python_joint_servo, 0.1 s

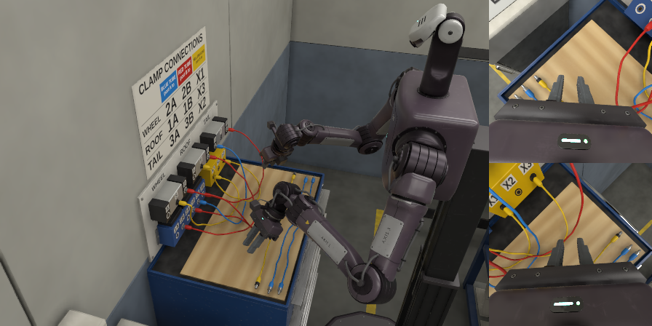R joints 19 17 -33 106 -18 -104 89, 525 -152 140, 38 -34 -86, -66 -75 0, 24. L joints 11 37 -40 114 3 -92 80, 489 226 97, 45 37 -82, 63 -78 -1, 24. Torso joints 945. Base. Camera 233 1131 1085, 23 -78 -58, -96 -29 0
right.servo_j([0.334, 0.303, -0.569, 1.848, -0.315, -1.815, 1.546])
right.gripper.move(0.024)
left.servo_j([0.190, 0.650, -0.697, 1.989, 0.048, -1.605, 1.390])
left.gripper.move(0.024)
torso.move(0.945)
base.move(0.000, 0.000, 0.000)

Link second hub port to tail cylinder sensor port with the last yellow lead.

right.servo_j([0.297, 0.361, -0.594, 1.854, -0.249, -1.842, 1.667])
left.servo_j([0.228, 0.659, -0.760, 1.959, 0.106, -1.688, 1.513])
